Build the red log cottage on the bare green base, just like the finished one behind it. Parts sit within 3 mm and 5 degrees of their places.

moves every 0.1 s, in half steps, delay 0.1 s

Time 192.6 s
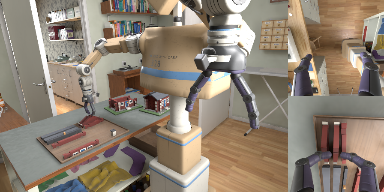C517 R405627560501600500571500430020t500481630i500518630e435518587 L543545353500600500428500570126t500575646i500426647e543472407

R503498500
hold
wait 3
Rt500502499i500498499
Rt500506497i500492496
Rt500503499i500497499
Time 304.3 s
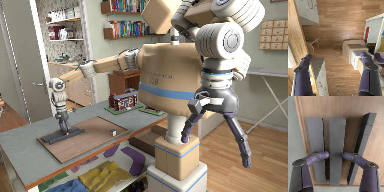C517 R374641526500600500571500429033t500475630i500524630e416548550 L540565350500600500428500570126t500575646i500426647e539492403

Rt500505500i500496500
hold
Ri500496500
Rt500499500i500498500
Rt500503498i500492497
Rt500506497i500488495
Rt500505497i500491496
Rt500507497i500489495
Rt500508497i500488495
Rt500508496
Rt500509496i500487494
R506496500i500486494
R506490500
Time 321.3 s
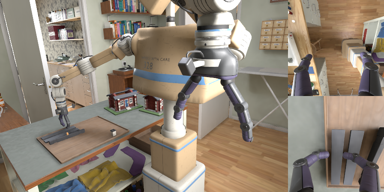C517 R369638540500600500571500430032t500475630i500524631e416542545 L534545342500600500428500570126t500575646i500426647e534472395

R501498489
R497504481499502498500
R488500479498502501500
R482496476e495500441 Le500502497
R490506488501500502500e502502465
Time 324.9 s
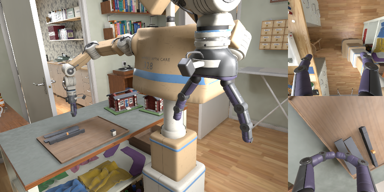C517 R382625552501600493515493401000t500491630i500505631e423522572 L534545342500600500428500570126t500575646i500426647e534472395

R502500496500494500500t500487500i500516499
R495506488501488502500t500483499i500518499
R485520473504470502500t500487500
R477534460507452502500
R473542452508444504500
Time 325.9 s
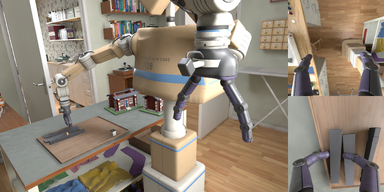C517 R374638540500600499560499420032t500475630i500524630e417535554 L534545342500600500428500570126t500575646i500426647e534472395

hold
hold
R503496500
hold
hold
hold
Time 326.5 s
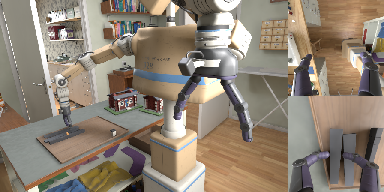C517 R374638540500600500561500421032t500475630i500524630e416536554 L534545342500600500428500570126t500575646i500426647e534472395

hold
hold
R503496500
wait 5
R497496497t500498500i500502500
R491498492
R480500483
R472500476
R473504473500500500500
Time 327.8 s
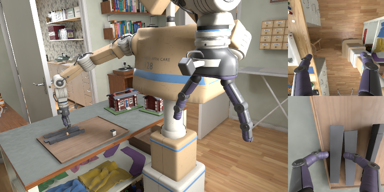C517 R371639538500600500561500421036t500474630i500526631e415537549 L535545342500600500428500570126t500575646i500426647e534472395

R478506480500502500500
R483508486
R489506493
R502508499501500502500
R507506502
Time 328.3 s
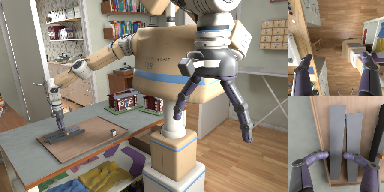C517 R365641533501600500561499420036t500474630i500526631e415544528 L534545342500600500428500570126t500575646i500426647e534472395

R507502502
R507500502
hold
hold
Rt500505501i500495501
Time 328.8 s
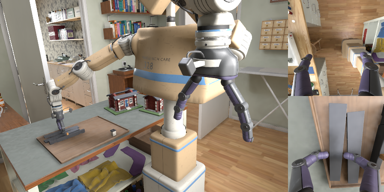C517 R365642533500600500561500420035t500474629i500526630e415545528 L535545342500600500428500570126t500575646i500426647e534472395

hold
Ri500495500
Rt500500501i500498500
Rt500501499i500494497
hold
Rt500502499i500494498
Rt500503499i500494498
Rt500504499i500493498
Ri500492497
Rt500505498i500491497
hold
Rt500506498i500489496
hold
Rt500507497i500488495
hold
Rt500509496i500486494
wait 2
R507496502
hold
R507492502
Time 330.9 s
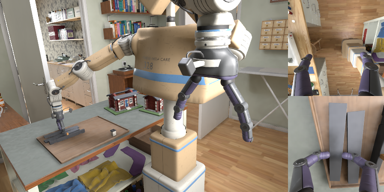C517 R365642533500600500561500421028t500477630i500522631e415545528 L534545342500600500428500570126t500575646i500426647e534472395

R507486502e495486512
R507484502e491480521
R507482502
hold
R507488499
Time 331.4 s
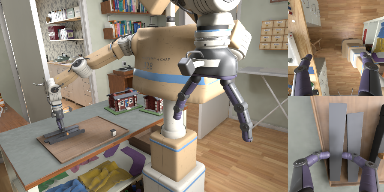C517 R365641533500600500561500421028t500477630i500522631e414542531 L534545342500600500428500570126t500575646i500426647e534472395

hold
hold
hold
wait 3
R507494499
hold
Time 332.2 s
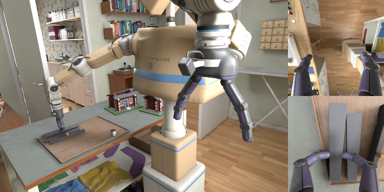C517 R365640533500600500561500420028t500477630i500522631e413541533 L534545342500600500428500570126t500575646i500426647e534472395

hold
hold
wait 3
R507490499 L504494502
R507476499e502482499 L504480502e502482496
R506460500e502468493 L506464500e502466496
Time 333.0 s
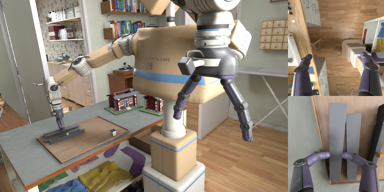C517 R365639533500600500561500420028t500477630i500522631e413540533 L534544342500600500428500570126t500575646i500426647e534472395

R507450502e501460492 L504456499e502456496
R508454501e502464490 L504460499e500462494
R508466501e502474490 L503470500e499472496
Re502492490
hold
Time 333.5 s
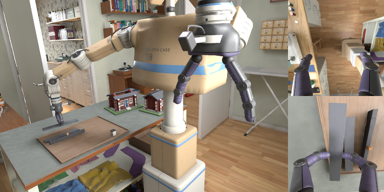C517 R365630533500600500561500420028t500477630i500522631e414531533 L534535342500600500428500570126t500575646i500426647e534462395

L504498502
hold
hold
R510488502
R518484509
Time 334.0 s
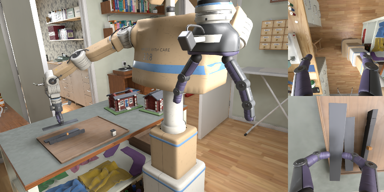C517 R365630533500600500561500421028t500477630i500522631e414531533 L534535342500600500428500570126t500575646i500426647e534462395

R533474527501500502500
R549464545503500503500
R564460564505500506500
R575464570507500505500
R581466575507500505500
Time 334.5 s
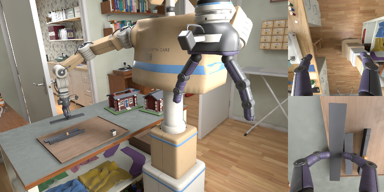C517 R376623544497600504560505420028t500477630i500522631e417522558 L534535342500600500428500570126t500575646i500426647e534462395

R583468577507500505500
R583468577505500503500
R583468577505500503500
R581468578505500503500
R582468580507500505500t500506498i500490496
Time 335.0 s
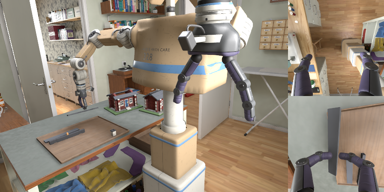C517 R396615565492599510560513421010t500485626i500511626e428505578 L534535342500600500428500570126t500575646i500426647e534462395

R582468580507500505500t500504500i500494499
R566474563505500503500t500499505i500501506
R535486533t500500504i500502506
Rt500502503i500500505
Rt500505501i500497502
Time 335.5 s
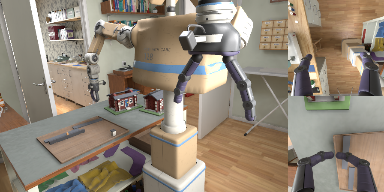C517 R411610579489598514559518422004t500487630i500508630e438491585 L535535342500600500428500570126t500575646i500426647e534462395

Rt500505500
Rt500505500
R504498499t500493500i500510499
R503506497499500498500t500482501i500520499
R499522490496498498500
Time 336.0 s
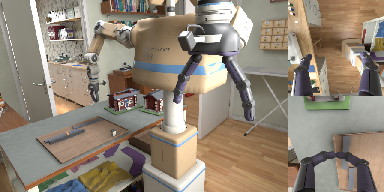C517 R410610579489598514559518421005t500489630i500510631e438491585 L534535342500600500428500570126t500575646i500426647e534462395

R498544478493498495500
R496564470491496492500
R496576467487496490500
R496578467487496490500t500500499
R497574469488496492500
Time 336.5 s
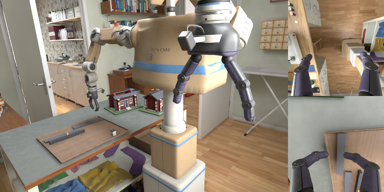C517 R409626573496600506562507422035t500474631i500526631e431502581 L534535342500600500428500570126t500575646i500426647e534462395

R498562476492498494500t500500499
R498540486495498497500
R501520492
hold
hold
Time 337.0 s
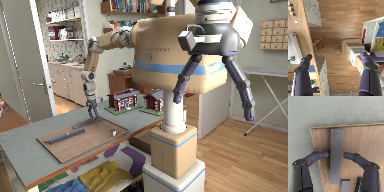C517 R408638568500600500564500423035t500474630i500526631e426515575 L534535342500600500428500570126t500575646i500426647e534462395

hold
hold
hold
R503498500
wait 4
R500496500
R498498501
hold
hold
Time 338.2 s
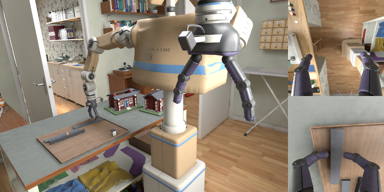C517 R408638568500600500564500423035t500474630i500526631e426515575 L534535342500600500428500570126t500575646i500426647e534462395

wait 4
R498496494
R491498489
R482498481
R473500473500502500500
R471502472
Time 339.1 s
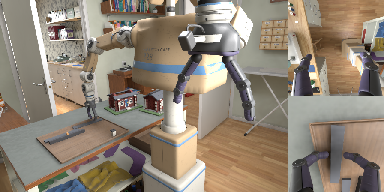C517 R405639566500600500564500423035t500474630i500526631e426516574 L534535342500600500428500570126t500575646i500426647e534462395

R475506474
R486510483
R496514493
R502512499
R503508500
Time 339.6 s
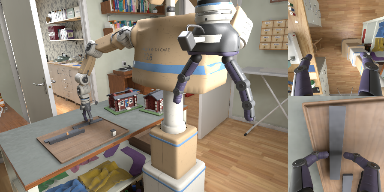C517 R400641560500600500563500422035t500474630i500526631e424521570 L534535342500600500428500570126t500575646i500426647e534462395

hold
hold
hold
Rt500505500i500495500
hold
Ri500495500
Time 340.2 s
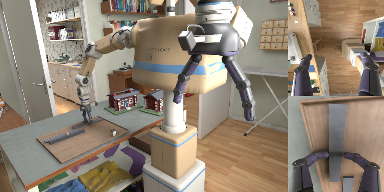C517 R400643560500600500563500423034t500475630i500525631e424522569 L534535342500600500428500570126t500575646i500426647e534462395

Rt500499499i500498499
Rt500501498i500494497
hold
Rt500503499i500495498
Ri500496499
Rt500504499i500495499
Ri500494498
Rt500505499i500493498
Rt500505498i500492497
R503496500t500506498i500491497
Ri500490496
Rt500507497i500489495
R503492500t500508497i500488495
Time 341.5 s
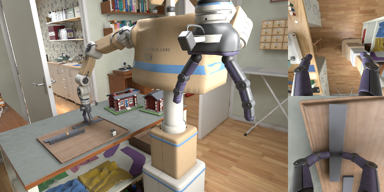C517 R400643561500600500563500423028t500477630i500522630e424522569 L534535342500600500428500570126t500575646i500426647e534462395

R503490500
R502486499t500509496i500486494
R502484499
R503484500t500510495i500485493
hold
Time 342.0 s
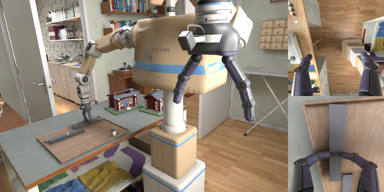C517 R400640560500600500563500422028t500478630i500522631e424520570 L534535342500600500428500570126t500575646i500426647e534462395

hold
hold
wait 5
Re507506505
hold
Re509512508
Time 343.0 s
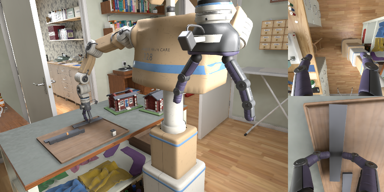C517 R400640560500600500563500422028t500478630i500522631e424520571 L534535342500600500428500570126t500575646i500426647e534462395

hold
Re509514508
hold
Re513516510
hold
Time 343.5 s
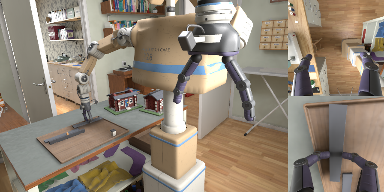C517 R400640561500600500563500423028t500478630i500522631e427522573 L534535342500600500428500570126t500575646i500426647e534462395

Re512518508
R500496497e515520508
R503494500e512512508
R501486502
R505472506
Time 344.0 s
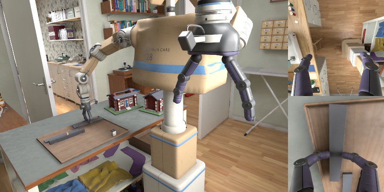C517 R400640561500600500563500423028t500478630i500522631e430525576 L534535342500600500428500570126t500575646i500426647e534462395

R513454513501500502500
R525444526503500503500
R538438539504500505500
R544436544505500503500
R547434547505502503500
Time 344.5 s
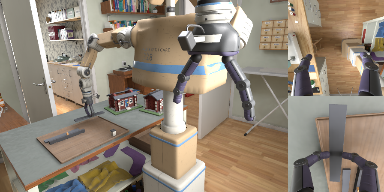C517 R404629566498600502563503423028t500478630i500522631e426508576 L534535342500600500428500570126t500575646i500426647e534462395

R545434548504502505500
R545436551505502506500
R544440549507500505500
R545440551507500505500
R549452553505500503500
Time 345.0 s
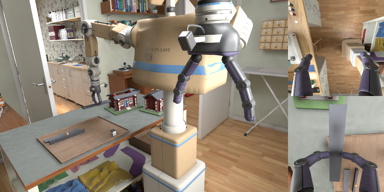C517 R415613579494599508562510422028t500478630i500522631e423487568 L534535342500600500428500570126t500575646i500426647e534462395

R554466559507502505500
R558482563508502506500
R561490566508500506500
R562494568508500506500
R562494568508502506500e501540520
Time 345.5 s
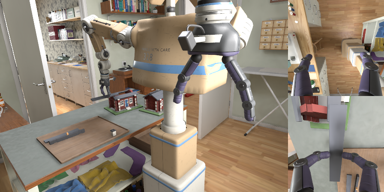C517 R428606594489598514561518423028t500478630i500522631e424484569 L534535342500600500428500570126t500575646i500426647e534462395

R562494565509502508500e502546522
R561494566509500508500e510548528
R561496566509500508500e520550536
R561494566508502506500
R561494566508502506500
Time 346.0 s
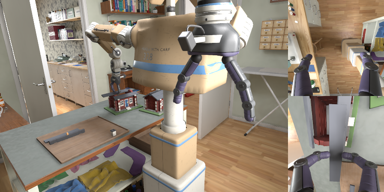C517 R443605612483596522559527424028t500478630i500522631e427495576 L534535342500600500428500570126t500575646i500426647e534462395

R560496565509502508500
R556498560509500508500
R548502551508500506500
R535504536
R520506517503502503500
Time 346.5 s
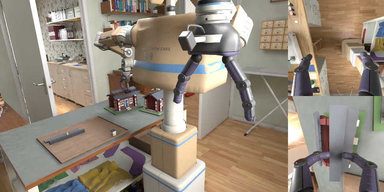C517 R457605628478593529556536426028t500478630i500522631e435509585 L535535342500600500428500570126t500575646i500426647e534462395

R508504506
hold
hold
hold
hold
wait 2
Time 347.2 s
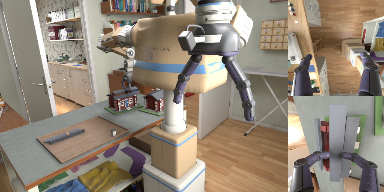C517 R459606630478593530555537425028t500478630i500522631e438512586 L534535342500600500428500570126t500575646i500426647e534462395

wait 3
R499498498
R493498495
R487502490
R484506490
R489510493
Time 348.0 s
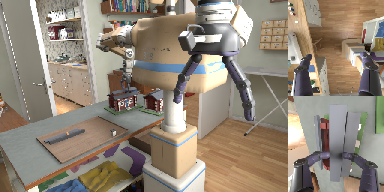C517 R457607629477593530555537425028t500478630i500522631e436511585 L534535342500600500428500570126t500575646i500426647e534462395

R496512495
R502510499
R503506500
hold
hold
